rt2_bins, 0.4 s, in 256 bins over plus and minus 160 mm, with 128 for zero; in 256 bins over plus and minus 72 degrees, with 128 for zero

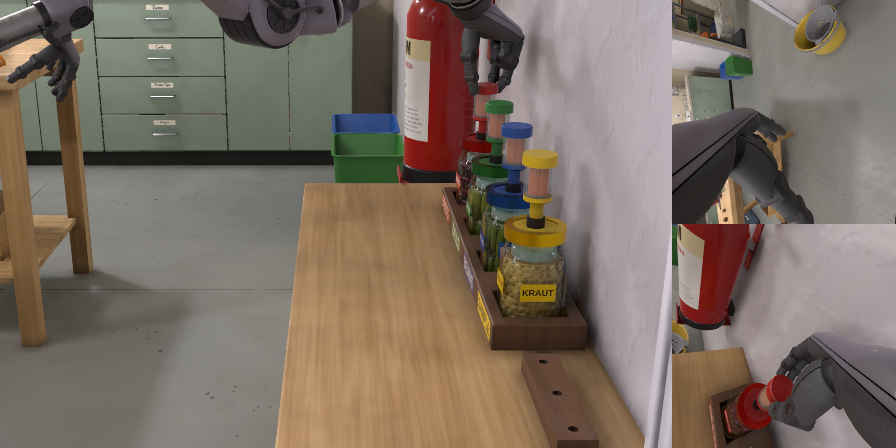R 708 -274 224, 0 1 -100, 100 -4 0, 34, tips 13 21 124, 22 70 125, 5 70 125, -12 42 56, -28 40 51. L 274 436 180, -48 48 -73, -88 -29 39, 96, tips 15 12 123, 26 -105 124, 5 -106 125, -16 -106 122, -40 -102 103. Base. Camera -479 -1228 507, 63 70 -33, 74 -67 0

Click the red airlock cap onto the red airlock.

0 128 127 129 128 128 128 144 128 123 128 129 133 128 128 134 128 128 128 129 128 128 128 128 128 128 128 128 128 0 128 128 128 128 128 128 128 128 128 128 128 128 128 128 128 128 128 128
